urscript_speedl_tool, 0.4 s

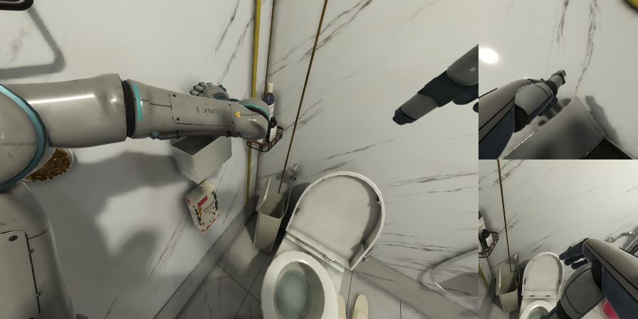R 185 48 149, -20 92 34, 86 0 51, 93, tips 15 -10 122, 21 103 119, 4 105 123, -13 105 119, -28 101 98. L -96 206 502, -47 66 59, 41 75 -52, 0, tips 64 -95 79, 23 -88 110, 5 -93 116, -14 -87 111, -33 -76 96. Camera 1459, 0 64 77, 100 0 0

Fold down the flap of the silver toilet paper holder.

speedl(in_tool([0.000, 0.000, 0.000, 0.00, 0.00, 0.00]), a=5) # right
rq_move(0) # right
set_thumb([0.000, 0.000, 0.000]) # right
set_index([0.000, 0.000, 0.000]) # right
set_middle([0.000, 0.000, 0.000]) # right
set_ring([0.000, 0.000, 0.000]) # right
set_little([0.000, 0.000, 0.000]) # right
speedl(in_tool([-0.005, 0.045, 0.064, 0.00, 0.00, 0.00]), a=5) # left
rq_move(255) # left
set_thumb([0.000, 0.000, 0.000]) # left
set_index([0.000, 0.000, 0.000]) # left
set_middle([0.000, 0.000, 0.000]) # left
set_ring([0.000, 0.000, 0.000]) # left
set_little([0.000, 0.000, 0.000]) # left
